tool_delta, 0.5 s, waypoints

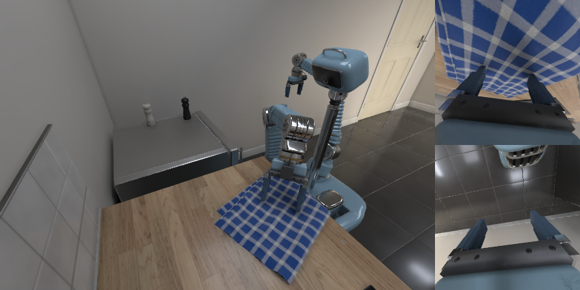R 504 474 1328, 0 100 0, -91 0 -41, 94. L 172 472 398, -21 87 -45, 91 0 -42, 90. Camera 1405, -2 55 83, 100 4 0

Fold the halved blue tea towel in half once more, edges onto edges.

R500500500 L446448490507494511465
